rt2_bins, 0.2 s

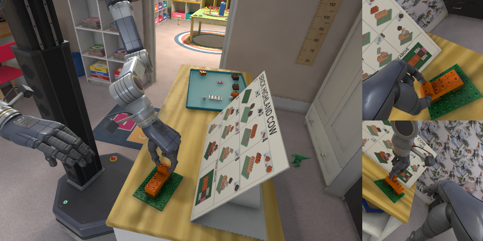R 343 -277 928, 44 8 -90, 85 30 44, 96, tips 15 -12 123, 21 106 124, 4 106 125, -13 107 122, -28 104 102. L 506 -116 843, 4 -1 -100, -100 -4 -4, 13, tips 16 -28 124, 18 -68 125, 6 -45 63, -10 -42 56, -22 -42 51. Base. Camera 717 -455 1311, -35 71 -61, 88 48 6

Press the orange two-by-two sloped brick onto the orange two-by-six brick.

0 128 128 128 128 128 128 0 128 128 128 128 128 128 128 128 128 128 128 128 128 128 128 128 128 132 128 128 128 254 126 140 134 127 117 135 128 128 128 128 128 128 128 128 128 128 128 128
